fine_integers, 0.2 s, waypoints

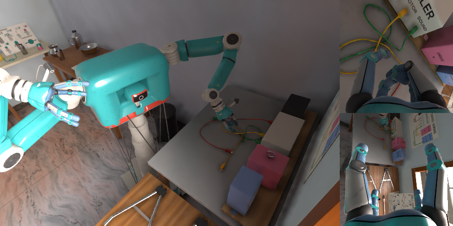R 339 -260 501, 38 76 -53, 92 -37 12, 126, tips 0 -73 123, 72 0 123, 0 72 123, -72 0 123. L 459 352 92, 62 25 -74, 69 28 67, 0, tips 0 -16 98, 22 0 123, 0 15 74, -21 0 124. Base. Camera 884 -272 834, -65 38 -65, 57 81 -10
33903,-26029,50053,-19534,-14127,-11837,12610,0,-7256,12322,7237,0,12328,0,7237,12328,-7239,0,12327,45861,35204,9164,14517,21633,8226,0,0,-1578,9772,2191,0,12350,0,1541,7425,-2136,0,12366,0,0,0

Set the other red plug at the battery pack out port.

33911,-26046,50054,-19528,-14124,-11835,12610,0,-7253,12323,7235,0,12329,0,7235,12329,-7235,0,12329,45577,30108,8293,14115,21928,8519,0,0,-2351,8523,2204,0,12319,0,1700,7890,-2145,0,12362,-6,1,5
